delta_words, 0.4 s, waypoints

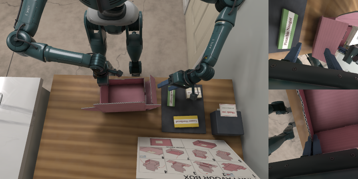R -166 868 341, 1 100 -1, 4 -1 -100, 2. L 131 820 288, -64 76 -4, -76 -64 -3, 67. Base. Camera 920, -2 95 32, 100 3 0

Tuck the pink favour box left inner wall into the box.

R right 1 down 2 away 1 tipaway 0 close 2 L left 44 down 5 near 1 B500500500
